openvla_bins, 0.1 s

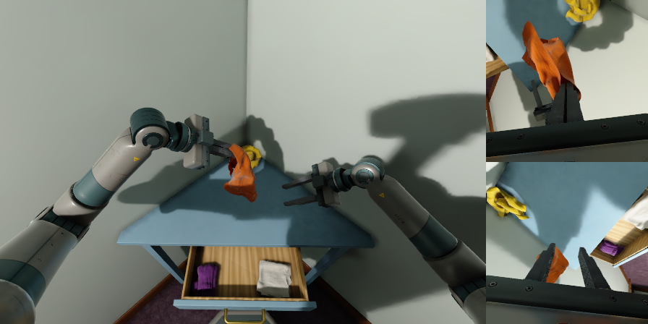R 155 114 720, -67 33 66, 2 90 -44, 49. L -19 -26 622, 69 17 71, -6 -96 28, 2. Base. Head 0 49. Camera 1597, 0 -66 -75

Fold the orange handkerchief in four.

128 128 128 128 128 128 99 128 128 128 128 128 128 3 128 128 128 128 128
